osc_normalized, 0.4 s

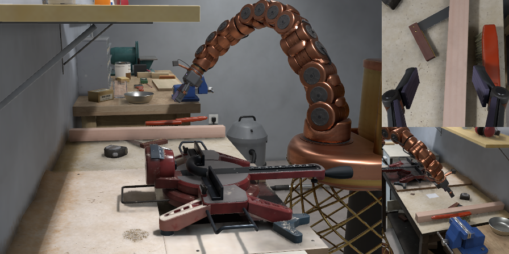R 531 -421 175, 60 13 -79, 8 -99 -10, 70. Camera 727 1402 500, -14 -96 -24, -99 14 0

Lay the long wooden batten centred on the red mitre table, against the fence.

[0.445, -0.028, -0.296, -0.104, 0.055, -0.090, -0.46]
